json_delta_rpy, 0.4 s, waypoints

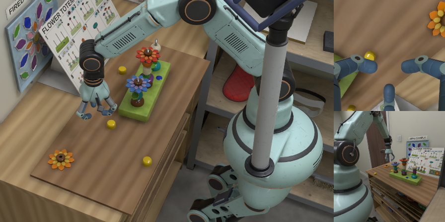R 453 272 135, -1 -1 -100, 96 28 -1, 40, tips 0 -28 132, 24 14 133, -25 14 132. Base. Camera -184 1171 1378, 26 -62 -74, -88 -47 8

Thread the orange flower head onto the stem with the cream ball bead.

{"arm": {"position": {"x": 45.8, "y": 146.0, "z": -68.6}, "rotation": {"roll": 0.3, "pitch": -0.4, "yaw": -13.7}, "thumb": {"thumb_x": 0.0, "thumb_y": -0.6, "thumb_z": 0.4}, "index": {"index_x": 0.8, "index_y": -0.5, "index_z": -0.1}, "middle": {"middle_x": -0.1, "middle_y": 0.1, "middle_z": -0.1}}}
